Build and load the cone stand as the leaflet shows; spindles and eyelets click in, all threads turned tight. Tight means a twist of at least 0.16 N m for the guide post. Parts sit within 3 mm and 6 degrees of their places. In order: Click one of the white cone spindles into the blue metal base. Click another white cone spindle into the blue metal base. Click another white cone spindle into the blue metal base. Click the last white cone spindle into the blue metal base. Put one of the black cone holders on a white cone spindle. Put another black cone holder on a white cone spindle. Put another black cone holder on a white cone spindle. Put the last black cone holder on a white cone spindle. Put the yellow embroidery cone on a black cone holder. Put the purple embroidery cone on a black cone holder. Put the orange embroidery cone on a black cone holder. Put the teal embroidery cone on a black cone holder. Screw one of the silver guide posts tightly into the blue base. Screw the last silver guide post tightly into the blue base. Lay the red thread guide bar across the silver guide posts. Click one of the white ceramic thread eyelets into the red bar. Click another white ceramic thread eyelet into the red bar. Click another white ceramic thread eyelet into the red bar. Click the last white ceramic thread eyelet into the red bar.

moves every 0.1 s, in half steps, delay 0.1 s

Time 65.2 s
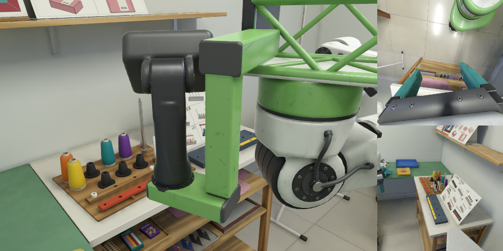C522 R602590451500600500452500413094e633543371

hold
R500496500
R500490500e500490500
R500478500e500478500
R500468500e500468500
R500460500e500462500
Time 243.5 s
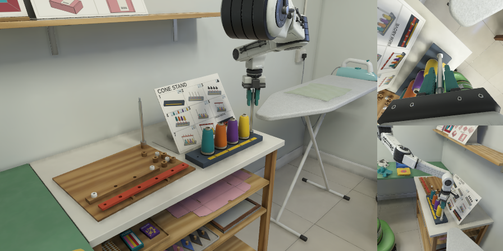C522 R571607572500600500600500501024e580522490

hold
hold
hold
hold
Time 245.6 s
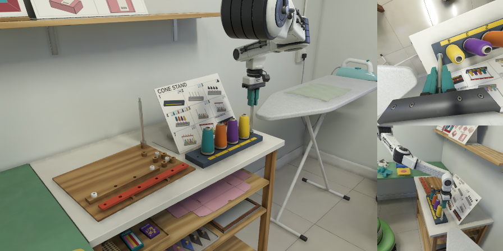C522 R571607572500600500406500465014e581522490

R500500500500612500500
R500500500500612500500e498500502
R500500500500612500500
R500500500500612500500
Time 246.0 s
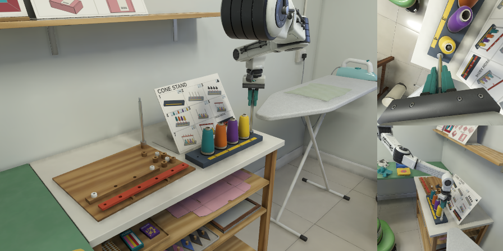C522 R571607572500600500406500534014e581522490

R500500500500612500500e498502504
R502500500500612500500
R502500500500614500500
R502500500500614500500e500500500
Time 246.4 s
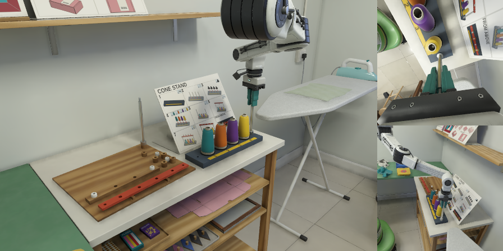C522 R571607572500600500458500591014e581523490

R502500500500612500500
R502500500500612500500
R502500500500612500500e498500502
R502500500500612500500
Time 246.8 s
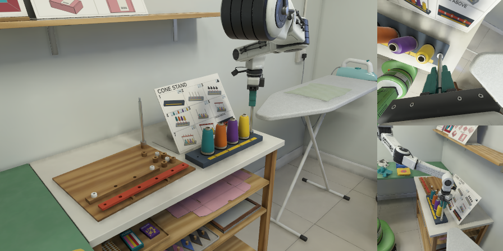C522 R571607572500600500546500589014e580523490

R500500500500588500500
R500500500500546500500
R500500500500514500500
hold
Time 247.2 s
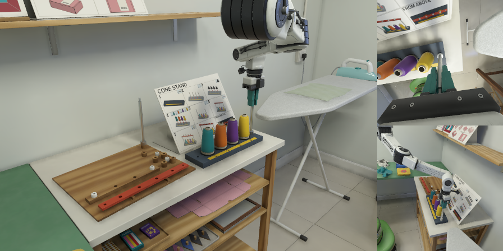C522 R571607572500600500577500564014e580523490

hold
R502500500500500500510
hold
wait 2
R498498498500492500500
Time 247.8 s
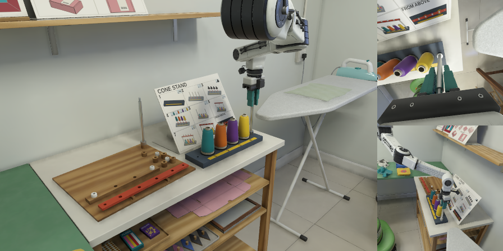C522 R572607572500600500577500564024e580524490

R498498498500456500500e502494500
R500498500500418500500
R500500500500396500500
R500500500500390500500e500498502
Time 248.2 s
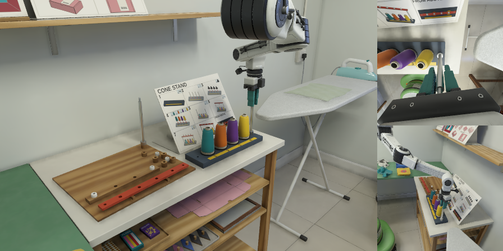C522 R572607572500600500547500588024e580523490

R500500500500390500500
R500498500500390500500
R500500498500392500500e500496504
R500500500500392500500
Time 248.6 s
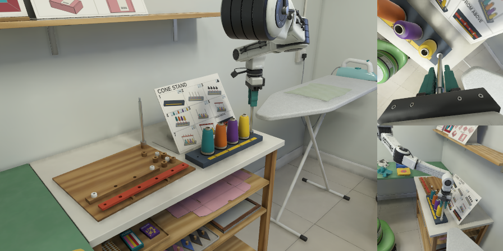C522 R571607572500600500471500596024e581523490

R500500500500390500500
R498500500498390500500e496500502
R500498500500390500500
R500498500500390500500
